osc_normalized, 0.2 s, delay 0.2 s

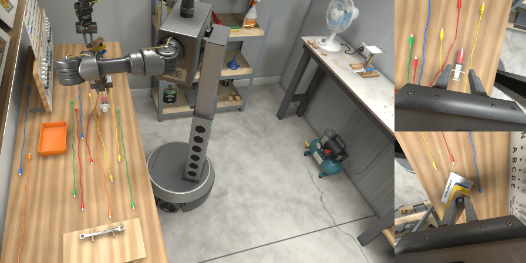R 634 -97 1067, 0 0 -100, 89 45 0, 20. L 438 167 963, 16 -30 -94, -89 -46 0, 40. Base. Camera -222 1304 2050, 7 -68 -73, -97 -22 12

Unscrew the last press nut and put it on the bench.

[-0.004, 0.001, 0.001, -0.001, 0.000, -0.709, 0.64, 0.000, 0.000, 0.000, 0.000, 0.000, 0.000, 0.27, 0.000, 0.000, 0.000]
